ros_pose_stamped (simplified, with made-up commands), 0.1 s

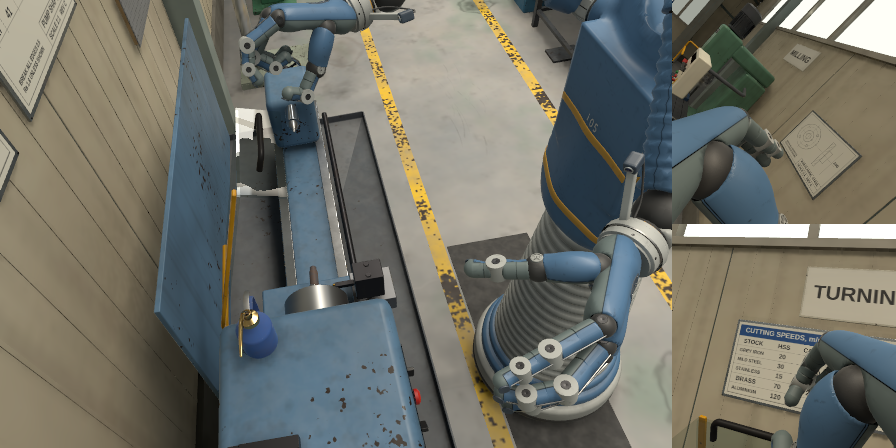R 892 103 744, 58 50 -65, 75 0 67, 22, tips 30 42 176, 31 108 178, 11 70 120, -18 65 106. L 629 609 679, 98 -8 -18, -10 -99 -9, 154, tips 26 17 196, 37 -167 199, 7 -168 200, -22 -169 194. Camera 817 930 1316, 0 -64 -76, -98 14 -11
right_pose: {position: {x: 0.8919, y: 0.1026, z: 0.7435}, orientation: {x: 0.574, y: 0.703, z: 0.414, w: 0.073}}
right_gripper: {position: 0.0216}
right_thumb: {thumb_x: 0.0297, thumb_y: 0.0418, thumb_z: 0.1760}
right_index: {index_x: 0.0310, index_y: 0.1083, index_z: 0.1783}
right_middle: {middle_x: 0.0108, middle_y: 0.0703, middle_z: 0.1196}
right_ring: {ring_x: -0.0185, ring_y: 0.0646, ring_z: 0.1064}
left_pose: {position: {x: 0.6288, y: 0.6087, z: 0.6792}, orientation: {x: -0.764, y: 0.069, z: -0.641, w: 0.002}}
left_gripper: {position: 0.1536}
left_thumb: {thumb_x: 0.0264, thumb_y: 0.0173, thumb_z: 0.1964}
left_index: {index_x: 0.0371, index_y: -0.1670, index_z: 0.1985}
left_middle: {middle_x: 0.0070, middle_y: -0.1676, middle_z: 0.1996}
left_ring: {ring_x: -0.0221, ring_y: -0.1686, ring_z: 0.1936}

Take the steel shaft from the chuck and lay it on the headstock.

right_pose: {position: {x: 0.8906, y: 0.1009, z: 0.7451}, orientation: {x: 0.573, y: 0.703, z: 0.415, w: 0.073}}
right_gripper: {position: 0.0218}
right_thumb: {thumb_x: 0.0298, thumb_y: 0.0420, thumb_z: 0.1760}
right_index: {index_x: 0.0309, index_y: 0.1083, index_z: 0.1782}
right_middle: {middle_x: 0.0101, middle_y: 0.0703, middle_z: 0.1193}
right_ring: {ring_x: -0.0185, ring_y: 0.0646, ring_z: 0.1066}
left_pose: {position: {x: 0.6274, y: 0.6078, z: 0.6799}, orientation: {x: -0.764, y: 0.069, z: -0.642, w: 0.003}}
